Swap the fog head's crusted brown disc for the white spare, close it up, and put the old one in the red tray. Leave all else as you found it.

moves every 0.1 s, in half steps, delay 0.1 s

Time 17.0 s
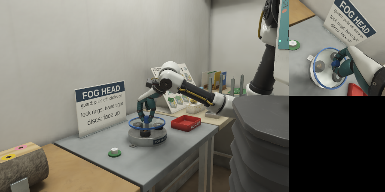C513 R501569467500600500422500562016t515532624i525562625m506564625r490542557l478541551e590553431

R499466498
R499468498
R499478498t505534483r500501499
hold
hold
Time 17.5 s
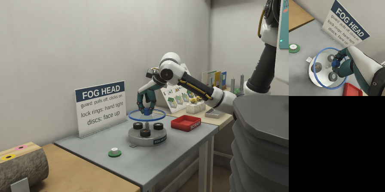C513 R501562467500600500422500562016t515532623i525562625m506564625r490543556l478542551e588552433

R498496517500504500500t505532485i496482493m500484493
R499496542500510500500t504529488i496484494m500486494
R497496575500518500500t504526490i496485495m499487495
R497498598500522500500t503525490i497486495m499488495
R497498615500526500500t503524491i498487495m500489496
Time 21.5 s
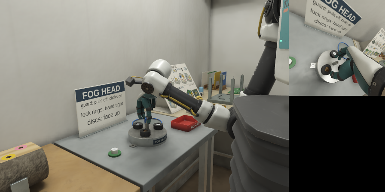C513 R499571456500600501461500592052t515513624i524580626m506580625r490540566l479539560e575557403

R500552484498502501500
R499540498
R500526500
hold
hold
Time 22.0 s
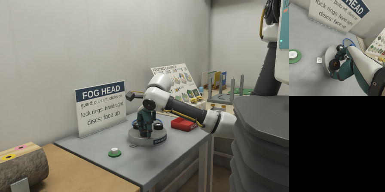C513 R499581454500600500461500592052t515513624i524580626m506580625r490540566l479539560e578558400

hold
R499498498
hold
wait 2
R499496498t500505500i500495500m500495500
R499496498502498499500
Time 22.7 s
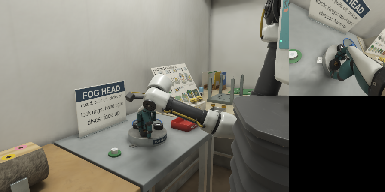C513 R499581454500600500461500592050t515514624i524579626m506579625r490540566l479539560e578558400

Rt500505500i500495500m500495500
Rt500504500i500495500m500495500
R499498498500498500500t500503500i500495500m500495500
R499496498500494500500t500504500i500494500m500495500
R501496498500476500500t500499500i500499500m500499500
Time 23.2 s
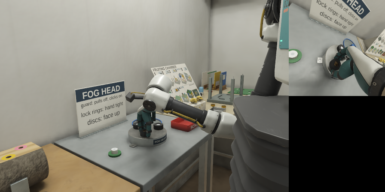C513 R499581454500600500459500591038t515519624i524572626m506571625r490540566l479539560e578558400

R501498498500454500500t501512498i499494498m500495498r500501498l500500499
R501498498500424500500t502525494i499488497m500489496r500500497l501500497
R499496496500400500500t502533489i498482495m500485494r500500497
R499496496500386500500t500531490m500486495r500500497l501501497
R497496495498384501500t496531490i498480495m500485495r500500497
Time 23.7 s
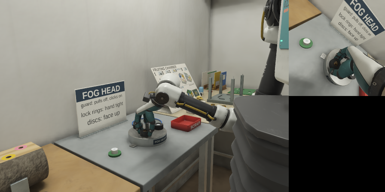C513 R499581455501600501412500548033t520523624i523572625m505569625r490540563l479539556e591558416

R498496494498386501500r500500497l500500498
R498496494498386501500t497531489r500500497l500500498
R501496496500384500500
R501496498500384500500t502532489i498482495m501484494r500501497l500501498
R501498498498382501500
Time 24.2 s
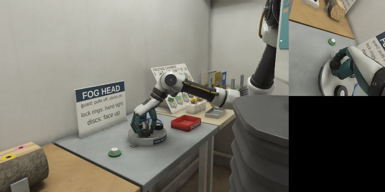C513 R499581454500600501411501455033t513523624i525570625m505570625r490540559l479540553e594547444

R499498498498380499500
R501496498498398499500t504532489r500501499l500501499
R501496496500440500500
hold
Rt504532489i496483495r499501499l500501499
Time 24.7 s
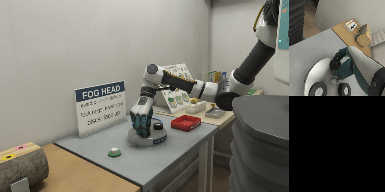C513 R499580454500600500458500409033t514522624i526570625m507570625r490542557l478541552e578543446

hold
R501496498
hold
Rt505532489r500501500
hold
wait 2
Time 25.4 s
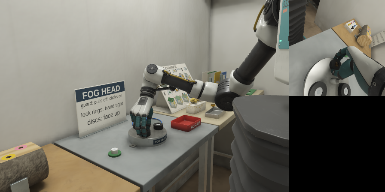C513 R499580454500600500458500409033t514522624i525570625m507570625r490543556l478542551e578543446

hold
R503496497t506532489i497482495
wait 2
Rt503519495i498490497m499491497
Rt500502500i500499500m500499500
R504496499500502500500t500498500i500502500m500502500
R504496499500506500500t500496500i500504500m501504500
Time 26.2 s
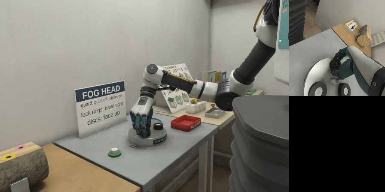C513 R499580454500600500458500409036t514521624i525571626m506571625r490543556l478542551e578543446

R504496499500524500500t500493500i499507500m501507500r500499502l500499501
R501496498500548500500t500495500i499506500m500507500r500497503l500499502
R501498498500578500500t500498500i499503500m500503500r500497504l501498505
R501498498500602500500r500499506l501499503
R501498496500612500500t501501500i500499500m500499500l501499505
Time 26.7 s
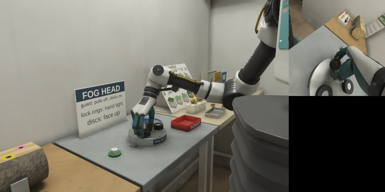C513 R499581454500600500427500432049t514515624i524578626m507579625r490540560l478540554e591545446

R499496496501614502500i500499500r500500502
R499496496501612502500r500500502l501499503
R499496498501614502500r500500502l500500501
R499498498500614500500r500500502l500500501
R499498498502614499500l500500501
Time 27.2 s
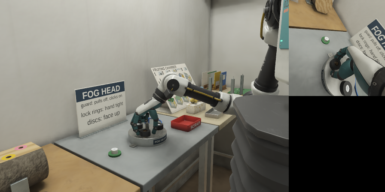C513 R500580454499600499402500520047t515516624i524578626m506578625r490540565l479540559e595556424

R498498499501616498500
R499498498501618498500
R499498496501606498500
R499498496502564499500
R499498496502524499500
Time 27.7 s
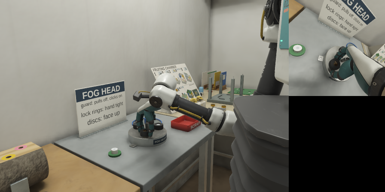C513 R499580454499600500457500590047t515516624i524578626m506578625r490540566l479539560e579558401

hold
hold
R499498498499498498500t500504500i500496500m500496500
Rt500505500i500494500m500495500
Rt500505500i500494500m500495500
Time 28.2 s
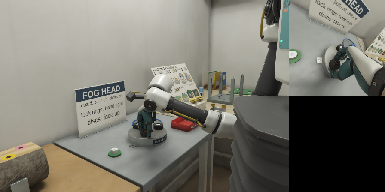C513 R499580454500600500461500592043t515518624i524575626m506576625r490540566l479539560e578558400

R499498498500496500500t500504500i500494500m500495500
R499496498500476500500t500499500i500499500m500495500
R499496498500452500500t500501500i500498500m500499500
R501498498500420500500t500508499i499495499m500498499l500500499
R501498496500398500500t501514498i499492498m500495498r500500497l500500497
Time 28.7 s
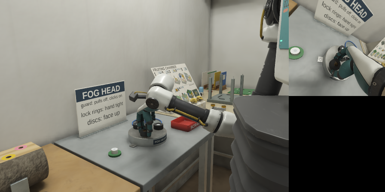C513 R499580454500600500442500582038t515519625i524572626m506571626r490540566l479539560e584559406

R501496496500388500500t501513497i499491498m500494498l501500497
R501496498500386500500t500514497i499490498m500493498r500500497
R501496496500386500500t501516496i499489497m500492497r500500497l501501498
R501496496500386500500l501500498
R501496496498386501500r500500497l500500498
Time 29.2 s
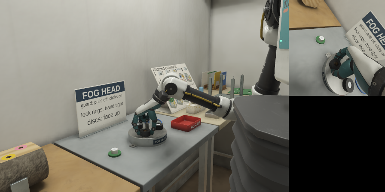C513 R499580454501600501400501502034t515522624i525572626m506571625r490540561l479540556e596551435

R501496498498384499500i498489498r500501497l500500498
R501496498498382499500
R501496498498380499500r500501498l500501498
R501496498498398501500
R503496497498440501500
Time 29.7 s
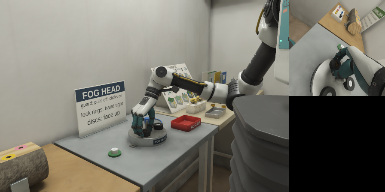C513 R499580454501600500443501418034t515522624i524571626m506571625r490541558l479541553e580543446

R503496497r500501499l500501499
hold
hold
Rt501509499i499494499m500496499
R501496498502506499500t500501500i500499500m500499500
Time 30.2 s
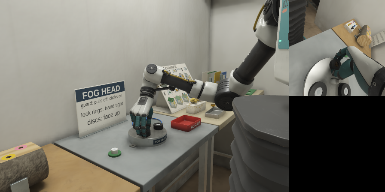C513 R499580454500600500458500409035t514521624i524571626m506570625r490542557l478542551e578543446

R501496498502524499500t500498500i500502500m500502500
R504496499500548500500t501496500i500504500m500504500
R504498499500580500500t501495500i500507500m500506500r500499502l500499501
R502498499500602500500i500505500l501497503
R499496496501616502500t500499500r500499506l500499503
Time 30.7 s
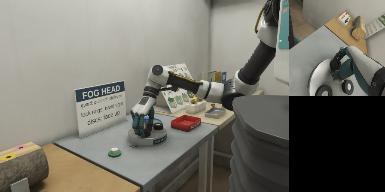C513 R499581454501600500427501432046t515516624i524577626m506576625r490541558l478541552e590545446

R499494496501618502500r500499504l501499506
R498496494502616501500i500499500
R497498497502614501500r500500502
R497498497502614499500r500500502l500500502
R499498498502614499500r500500502
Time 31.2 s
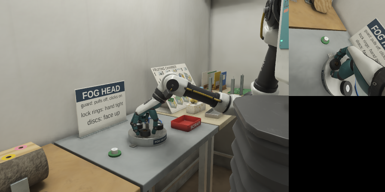C513 R499580454500600500402500522047t515516624i524578626m506578625r490540563l479539559e594556423

R499498498502616499500r500500502
R499498498502620499500
R499498498501602498500
R499496496501560498500
hold
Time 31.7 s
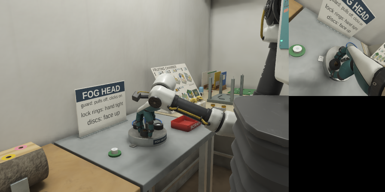C513 R499580454500600500457500590047t515516624i524577626m506578625r490540566l479539560e578558401

hold
hold
hold
hold
hold
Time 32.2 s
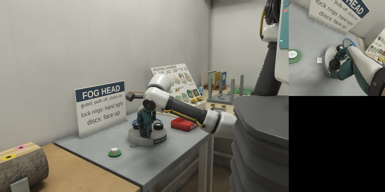C513 R499580454500600500461500592047t515516624i524577626m506578625r490540566l479539560e578558400

R497498497
hold
R499498498
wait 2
Rt500505500i500494500m500495500
hold
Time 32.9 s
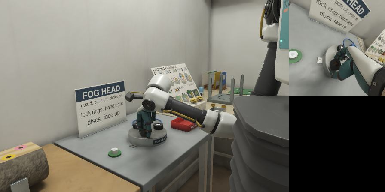C513 R499580454500600500461500592046t515516624i524577626m506577625r490540566l479539560e578558400

R500498500500498500500t500505500i500494500m500495500
R500498500500494500500t500504500i500493499m500495500
R501498498501476502500t500499500i499499499m500495500
R501498498500454500500t500503499i499497499m500499499
R501498498500422500500t501510498i499494499m500497499r500501499l500500498
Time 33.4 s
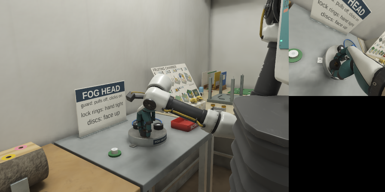C513 R499580454500600500452500588038t515519625i524572625m506571626r490540566l479539560e581559403

R499496498500398500500t501516497i499490498m500495498r500500497
R501496496501386502500t501518496i499489498m500493498l501500497
R501496496500386500500r500500497
R499496496500388500500m500493498r500500497l501501497
R499496496498388501500t501516497i499488498
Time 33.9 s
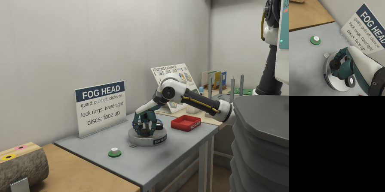C513 R499581454500600501402500521034t515522624i524571626m506571625r491540562l479539556e595554429

R501496496498386501500r500500497l500500498
R501496498498384499500l500500498
R501496498499380498500r499501497l500500498
R501496498499378498500
R501496498498398501500t503517496l500501498
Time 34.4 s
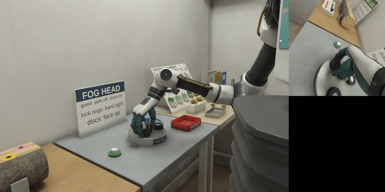C513 R499580454500600501428501431034t514521624i524570626m506571625r490541558l479540553e585544446

R501496498498440501500
Rr500501499l500501499
hold
hold
Rt501510499i499494499m500496499
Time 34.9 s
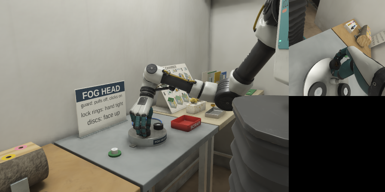C513 R499580454500600500458500409034t514521624i524570626m506570625r490542556l478541551e578543446

R501496498502506499500t500501500i500499500m500499500
R501496498502524499500t500498500i500502500m500502500
R502498499500548500500t501496500i500504500m500504500
R502498499500580500500t501495500i500509500m500506500r500499502l500499501
R501498498500602500500i500506500m500505500r500500504l500499504
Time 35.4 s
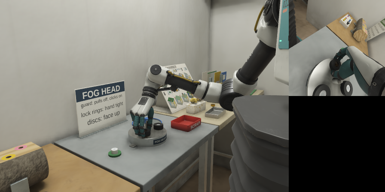C513 R499580454501600500433501426044t515516625i524576626m506575625r490541557l478541551e586544447

R501496496501614502500t500499500i500503499r500499503l500499503
R499496496501618502500i500499499r500499506l501499505
R499496496501616502500t500501500l501499504
R497496497502614501500r500500504l501499504
R499496498502614499500r500500502l500500502
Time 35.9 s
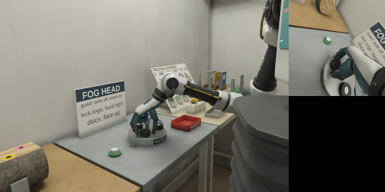C513 R499580454500600499401500513047t515516625i524578625m506578625r490540564l479539558e596554430

R499498498502614499500r500500502
R499498498502616499500
R499498496501620498500
R499498496501602498500
R497498497501560498500
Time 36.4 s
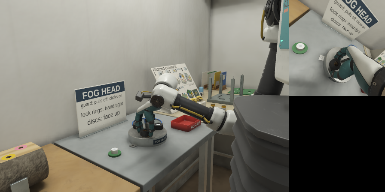C513 R499580454500600500453500588047t515516625i524578625m506578625r490540566l478539559e580558402

R499498498
hold
hold
hold
hold
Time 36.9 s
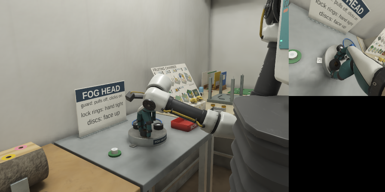C513 R499580454500600500461500592047t515516625i524578625m506578625r490540566l478539559e578558400

Rt500505500i500495500m500495500
hold
R499496498500498500500t500505500i499495500m500495500
R499496498500494500500t500505500i499495500m500495500
R499496498501476502500t500499500m500499500
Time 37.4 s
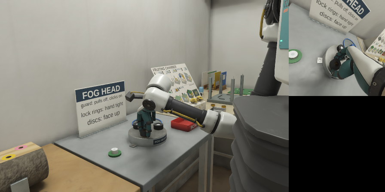C513 R499580454500600500460500591037t515520625i524572625m506573626r490540566l478539559e578558400

R501498498500452500500t500504499i500499500m500498499
R501498498500422500500t501512497i500497499m500496498r500500498l500500498
R501498498500398500500t501518496i499493498m500493497r500500497l501500497
R499496498501386502500i499492498m500492498r500500497
R499496498500386500500t500517496r500500497l501501497
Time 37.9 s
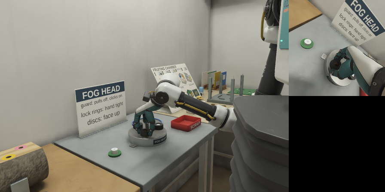C513 R499580454500600500412500548035t516522624i523571625m506572625r490540563l479539557e591558416

R499496498500386500500m500492498r500500497
R499496498500386500500r500500497l500500498
R499496498498386501500r500500497l500500498
R499496498498384501500
R499496498498380501500r500501497l500501498
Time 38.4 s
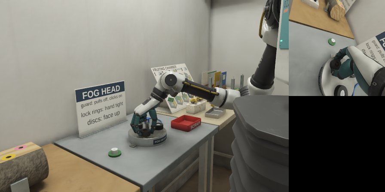C513 R499580454500600501411501455035t515522624i523571625m506572625r490540559l479540553e594546444

R499496498500378500500
R498496499500398500500
R499494496498440501500r499501499l500501499
hold
hold
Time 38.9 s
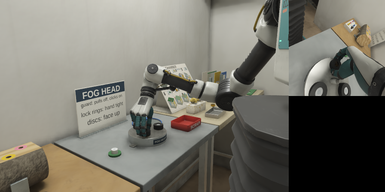C513 R499580454500600500458499409035t516522624i524571625m506571625r490541557l478542551e578543446

R499496498t499517496r500502499
hold
hold
Rt499514497i500494499m500494498
R499496498502506499500t499505499i500498499m500498499
R499496496502524499500t500499500i500501500m500501500
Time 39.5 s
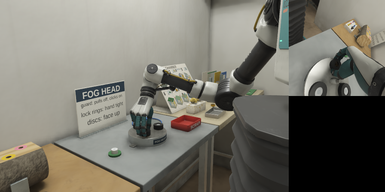C513 R499580454500600500457500409035t516521624i524571625m507571625r490543556l478542551e578543446

R499496498500548500500t500497500i499503500m500503500
R501496498500578500500t500496500i499505500m500504500
R504498499500602500500i500504500m500504500
R503498495500614500500r500499502l500499501
R501498496501618502500i500501500r500500504l501498503
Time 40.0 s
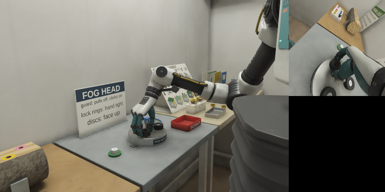C513 R499580454501600500415501447045t515517624i523576625m507576625r490543556l478542551e594546444

R499496496501618502500m500501500r500499504l501498505
R499496498501616502500r500497504l500500504
R499498498502612499500r500498504l500500502
R499500498501612498500r500498503l500500502
R499500498501616498500r500500502
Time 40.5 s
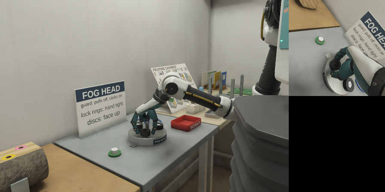C513 R499580454499600500408500540046t515516624i523577625m507577625r490540563l478540556e591558417

R499500498501620498500i500501500r500500502l500500502
R499500496501600498500
R499498496501560498500r500500502
Rl501500501
hold
